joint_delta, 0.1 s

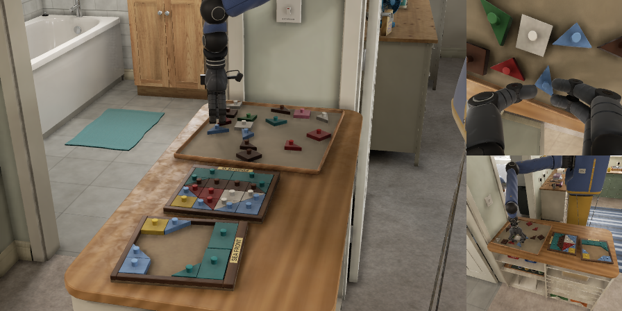R joints 93 55 -118 78 -66 6 12, 798 -599 47, 1 0 -100, -21 98 0, 22, tips 0 -23 158, 15 22 160, -15 22 160. Torso joints 834. Base. Camera 439 1244 777, 15 -90 -42, -99 -16 -2

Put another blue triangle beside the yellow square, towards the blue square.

R499499500500501499500498t500502500i500497500m500497500 B500500500
